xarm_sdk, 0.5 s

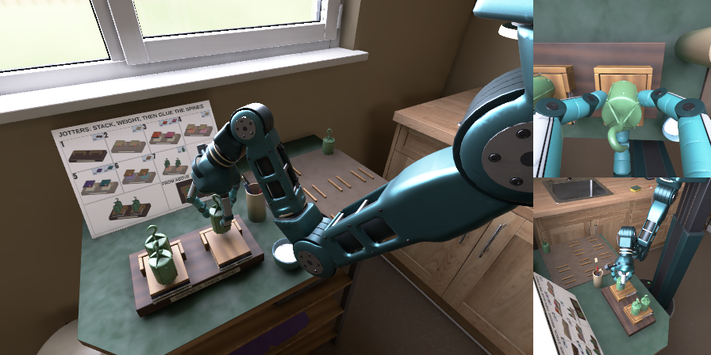R 353 322 131, 6 7 -100, -17 -98 -8, 38, tips 0 -28 152, 24 14 152, -22 13 151. Base. Camera -103 266 551, 80 -10 -59, -14 -99 -2
arm.set_servo_cartesian([353.4, 321.6, 130.9, -175.6, -2.5, -10.0])
arm.set_gripper_position(219)
arm.move_thumb(0.0, -28.0, 151.8)
arm.move_index(24.3, 14.1, 151.6)
arm.move_middle(-22.3, 12.9, 151.3)
base.move(0.0, 0.0, 0.0)

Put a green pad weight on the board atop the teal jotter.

arm.set_servo_cartesian([352.7, 321.7, 113.3, -174.7, -3.7, -10.0])
arm.set_gripper_position(133)
arm.move_thumb(0.0, -9.6, 144.2)
arm.move_index(4.4, -2.9, 139.6)
arm.move_middle(-4.3, -0.1, 141.4)
